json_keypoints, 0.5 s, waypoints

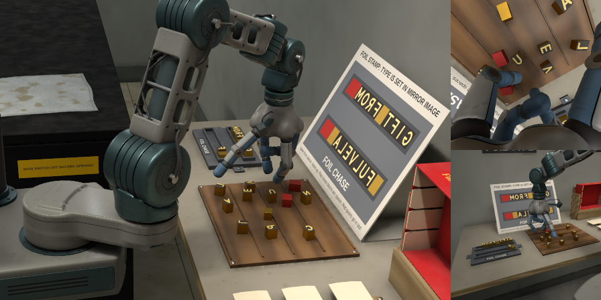R 510 112 48, 0 0 -100, -11 99 0, 26, tips 0 -22 158, 125 0 137, 0 22 158, 24 0 98. Base. Camera -18 -1222 758, 27 87 -42, 96 -28 5
{"arm": {"points": [510.1, 111.8, 168.3, 512.9, 89.3, 48.2, 508.0, 134.8, 48.3], "thumb": [0.0, -22.3, 157.6], "index": [125.0, 0.0, 136.6], "middle": [0.0, 22.5, 157.7], "ring": [23.5, 0.0, 98.4]}, "base": [0.0, 0.0, 0.000]}

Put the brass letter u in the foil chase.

{"arm": {"points": [511.4, 106.7, 166.1, 513.3, 84.5, 46.0, 510.1, 129.9, 46.1], "thumb": [0.0, -22.8, 158.1], "index": [126.2, 0.0, 135.3], "middle": [0.0, 22.4, 157.7]}, "base": [0.3, 0.0, 0.000]}
